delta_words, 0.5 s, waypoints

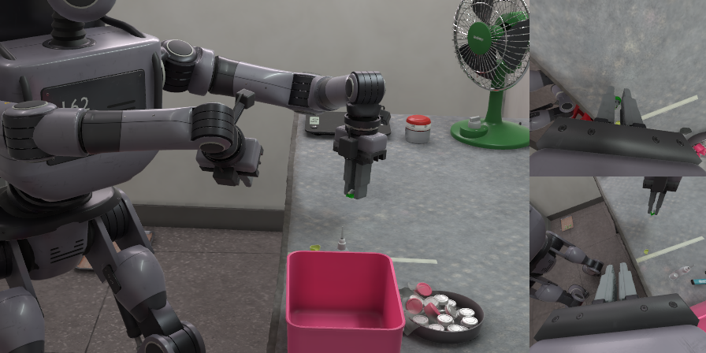R -30 566 1389, 20 67 72, 96 0 -26, 11. L 188 679 1600, -4 100 -2, 69 1 -72, 15. Camera 754, 1 38 93, 100 -1 0

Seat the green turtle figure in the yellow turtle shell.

R right 45 down 27 near 24 tipaway 20 cw 25 tipright 11 L left 25 up 77 near 162 cw 11 close 2
